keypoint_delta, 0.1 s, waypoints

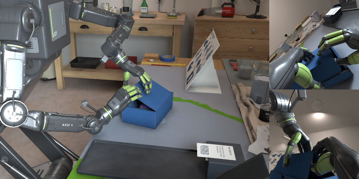R -2 474 1102, 67 14 73, 37 -92 -17, 25, tips 15 26 124, 21 66 125, 4 65 125, -12 66 121, -29 67 109. L 10 483 1152, 13 99 -5, -91 14 39, 85, tips 15 3 124, 21 -97 125, 4 -97 125, -13 -97 121, -28 -97 106. Base. Camera 1324, 0 38 92, 100 0 0

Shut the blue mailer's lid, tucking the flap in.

R499503492493513503503490499t500492499i500505500m500506501r500506500l501507500 L501500500503500496495502501t500500500i500500500m499502500r500500500l500500500 B500500500
